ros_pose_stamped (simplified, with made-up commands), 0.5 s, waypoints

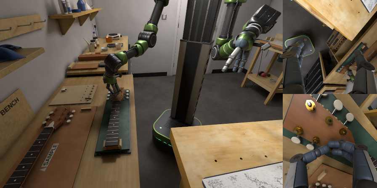R 640 -251 52, 2 13 -99, 13 98 13, 0, tips 0 -9 128, 12 5 128, -12 11 131. L 441 324 299, 27 -9 -96, 91 -31 29, 126, tips 0 75 145, 12 -74 147, -12 -74 147. Base. Camera 1137 335 557, -67 -49 -56, -58 81 -2
right_pose: {position: {x: 0.6403, y: -0.2508, z: 0.0522}, orientation: {x: 0.068, y: 0.995, z: 0.067, w: 0.006}}
right_gripper: {position: 0.0000}
right_thumb: {thumb_x: 0.0000, thumb_y: -0.0089, thumb_z: 0.1285}
right_index: {index_x: 0.0115, index_y: 0.0047, index_z: 0.1284}
right_middle: {middle_x: -0.0115, middle_y: 0.0111, middle_z: 0.1312}
left_pose: {position: {x: 0.4406, y: 0.3237, z: 0.2986}, orientation: {x: 0.804, y: 0.577, z: 0.084, w: 0.119}}
left_gripper: {position: 0.1261}
left_thumb: {thumb_x: 0.0000, thumb_y: 0.0752, thumb_z: 0.1454}
left_index: {index_x: 0.0115, index_y: -0.0741, index_z: 0.1465}
left_middle: {middle_x: -0.0115, middle_y: -0.0741, middle_z: 0.1465}
base: {forward: 0.0000, left: 0.0000, turn_left: 0.000}

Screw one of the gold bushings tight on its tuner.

right_pose: {position: {x: 0.6438, y: -0.2463, z: 0.0512}, orientation: {x: 0.446, y: 0.893, z: 0.060, w: 0.032}}
right_thumb: {thumb_x: 0.0000, thumb_y: -0.0074, thumb_z: 0.1281}
right_index: {index_x: 0.0115, index_y: 0.0061, index_z: 0.1291}
right_middle: {middle_x: -0.0115, middle_y: 0.0061, middle_z: 0.1281}
left_pose: {position: {x: 0.4404, y: 0.3236, z: 0.2986}, orientation: {x: 0.804, y: 0.577, z: 0.084, w: 0.119}}
